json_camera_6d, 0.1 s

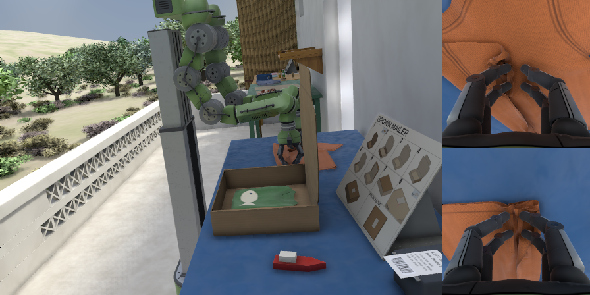R 292 68 1588, 12 96 26, -99 8 14, 15, tips 19 -18 146, 18 13 147, -18 16 147, -18 -14 146. L 366 -5 1825, 11 96 27, 78 8 -62, 15, tips 18 14 146, 18 -16 147, -18 -16 147, -18 16 146. Base. Camera 544, -12 -96 -26
{"right": {"position": [0.292, 0.068, 1.588], "rotation": [-0.116, 0.273, -0.955, -0.986, 0.082, 0.143], "gripper": 0.015, "thumb": [0.019, -0.018, 0.146], "index": [0.018, 0.013, 0.147], "middle": [-0.018, 0.016, 0.147], "ring": [-0.018, -0.014, 0.146]}, "left": {"position": [0.366, -0.005, 1.825], "rotation": [0.613, -0.279, 0.739, 0.782, 0.079, -0.619], "gripper": 0.015, "thumb": [0.018, 0.014, 0.146], "index": [0.018, -0.016, 0.147], "middle": [-0.018, -0.016, 0.147], "ring": [-0.018, 0.016, 0.146]}, "base": [0.000, 0.000, 0.000]}

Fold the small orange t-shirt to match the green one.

{"right": {"position": [0.290, 0.068, 1.588], "rotation": [-0.116, 0.272, -0.955, -0.986, 0.082, 0.143], "gripper": 0.007, "thumb": [0.019, -0.014, 0.146], "index": [0.018, 0.008, 0.147], "middle": [-0.018, 0.011, 0.147], "ring": [-0.018, -0.009, 0.146]}, "left": {"position": [0.364, -0.005, 1.828], "rotation": [0.613, -0.279, 0.739, 0.781, 0.079, -0.619], "gripper": 0.005, "thumb": [0.018, 0.009, 0.146], "index": [0.018, -0.010, 0.147], "middle": [-0.018, -0.011, 0.147], "ring": [-0.018, 0.011, 0.146]}, "base": [0.000, 0.000, 0.000]}
